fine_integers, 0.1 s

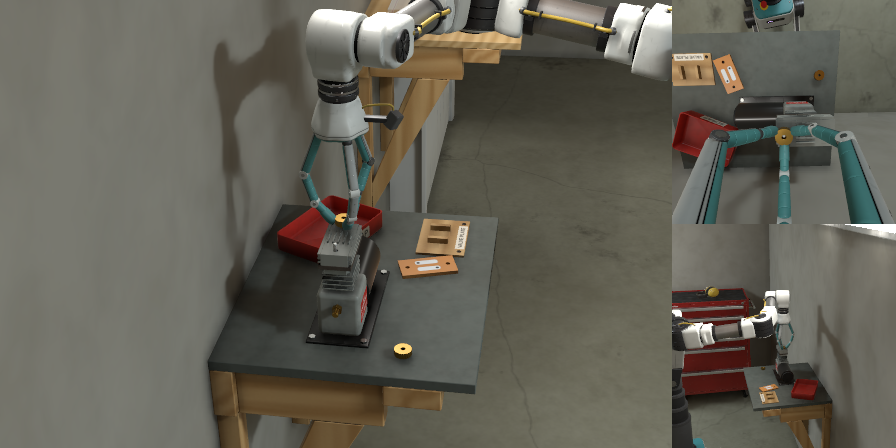R 628 -40 979, 0 0 -100, 65 76 0, 21, tips 0 -16 199, 14 9 199, -14 9 199. Base. Camera 567 1456 1832, 4 -87 -50, -100 -3 -4
62793,-4032,97883,-10901,-29435,-42,2067,0,-1642,19892,1425,912,19879,-1430,894,19864,0,0,0

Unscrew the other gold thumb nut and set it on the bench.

62794,-4030,97967,-37,-31459,-37,587,0,-599,19579,298,27,19399,-295,219,19443,2,-3,-1
